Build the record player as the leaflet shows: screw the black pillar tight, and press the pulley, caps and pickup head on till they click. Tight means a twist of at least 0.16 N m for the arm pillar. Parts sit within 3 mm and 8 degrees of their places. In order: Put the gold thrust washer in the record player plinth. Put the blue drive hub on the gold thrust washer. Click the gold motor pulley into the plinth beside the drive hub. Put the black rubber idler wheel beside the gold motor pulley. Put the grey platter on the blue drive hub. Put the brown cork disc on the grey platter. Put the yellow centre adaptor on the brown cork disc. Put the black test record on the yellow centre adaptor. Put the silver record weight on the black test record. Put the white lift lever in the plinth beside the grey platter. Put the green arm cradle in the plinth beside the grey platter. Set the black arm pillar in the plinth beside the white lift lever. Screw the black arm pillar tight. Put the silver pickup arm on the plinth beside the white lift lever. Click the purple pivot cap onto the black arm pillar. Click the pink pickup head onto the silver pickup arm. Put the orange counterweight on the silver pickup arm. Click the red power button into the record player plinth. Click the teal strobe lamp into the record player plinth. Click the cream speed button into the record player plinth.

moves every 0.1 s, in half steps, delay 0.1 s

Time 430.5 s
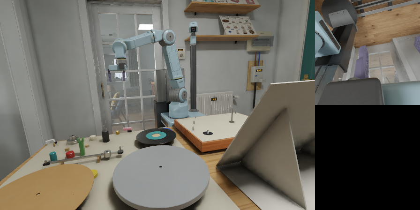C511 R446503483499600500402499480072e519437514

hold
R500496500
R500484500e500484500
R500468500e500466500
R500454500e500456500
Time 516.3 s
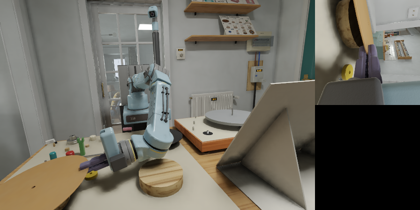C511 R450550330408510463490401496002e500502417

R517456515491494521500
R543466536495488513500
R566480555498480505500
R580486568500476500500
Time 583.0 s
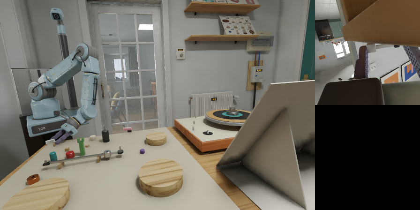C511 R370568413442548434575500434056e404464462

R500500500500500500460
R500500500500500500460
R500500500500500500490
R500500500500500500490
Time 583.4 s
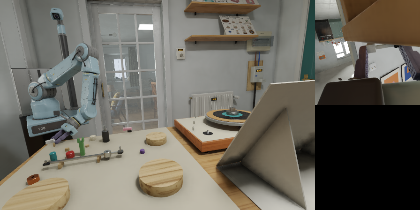C511 R370568413442548434575500434048e404464462

R500500500500500500490
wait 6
R503500501
hold
hold
hold
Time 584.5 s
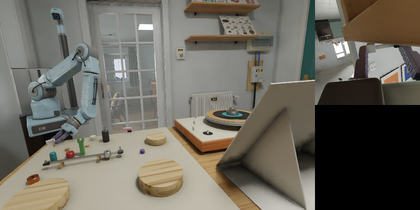C511 R370568413442548434575500434048e404464462

R500472500
R500448500499500498500
R503448497494506492500
R507464491490514487500
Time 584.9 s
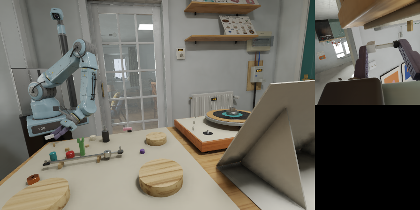C511 R370560413442548434574497433048e399456464

R509480485486520482500
R509490485484522478500
R511494485484522476500
R511494485484522476500
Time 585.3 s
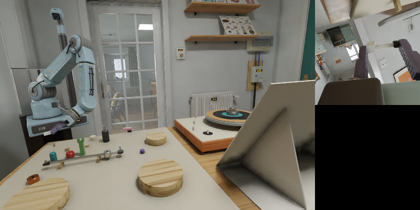C511 R372556410440550438561479423048e396453461

R511494485483524475500
R511496485483524475500
R513496484485522474500
R514494486486522476500
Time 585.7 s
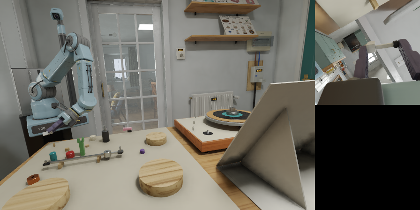C511 R375555407439555442541459418048e394451459

R513494484484524476500
R511496485484524476500
R511496485484522476500
R511494485483524475500
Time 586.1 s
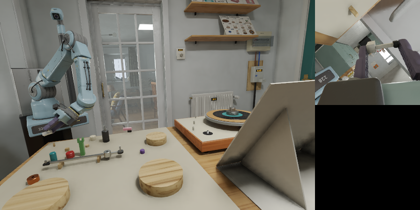C511 R377554403440559446517444419048e392449457

R513494484484524476500
R513494484484524476500
R514494486482526477500
R513494484482526477500
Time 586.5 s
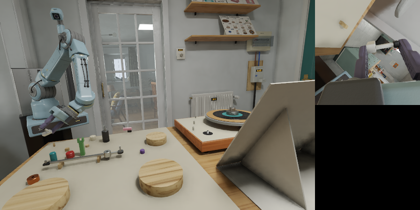C511 R380553400441563449494434425048e391448455

R511496485485526480500
R511494485485526480500
R511494485483526481500
R513494484483528481500
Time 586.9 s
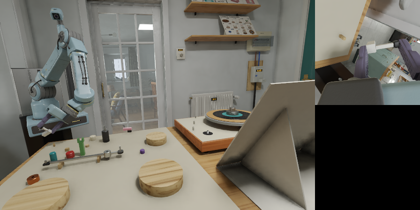C511 R382551397441566454467428439048e389448453

R513496484485530480500
R511496485485528480500
R511494485484528483500
R512494486485528485500
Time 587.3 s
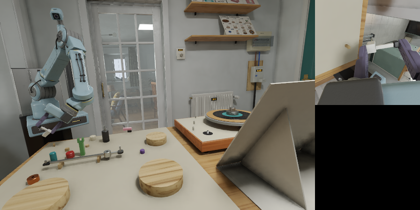C511 R385550394442570458447428455048e389448451

R507498491491516489500
hold
hold
hold
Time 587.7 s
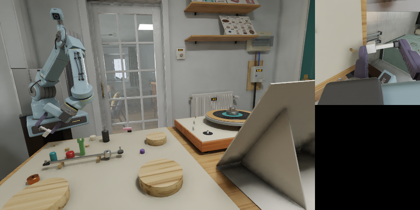C511 R386550392442571460438430465048e388448450

R507498495495514493500
R511494489488526486500
R513494484484528483500
R511494485483530481500
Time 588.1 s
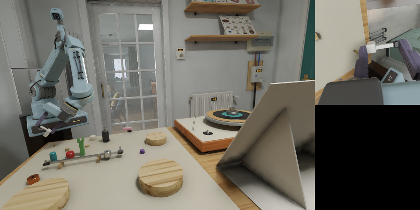C511 R388549390443573463428433480048e388448449

R511494485484530483500
R512494482484530483500
R513494484484530483500
R513494484485530485500
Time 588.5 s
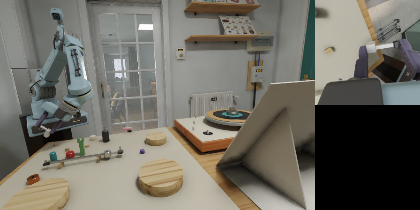C511 R390548387445577467418443505048e388449448

R514494486485530485500
R513496484486532486500
R511494485486532486500
R511494485486532486500
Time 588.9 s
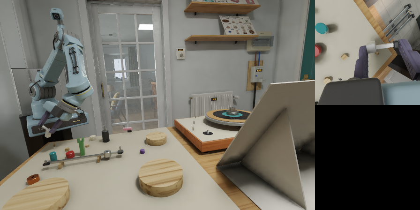C511 R393546383446579472417454531048e389451446

R511494485486532486500
R513496484486534488500
R511494485487534490500
R512494486487532490500
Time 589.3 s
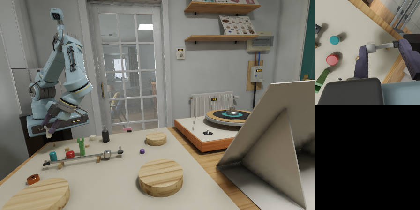C511 R395545380446581477423464553048e389452445

R514494486486532488500
R513494484486534488500
R511494485486534488500e498508484
R511496485487532490500
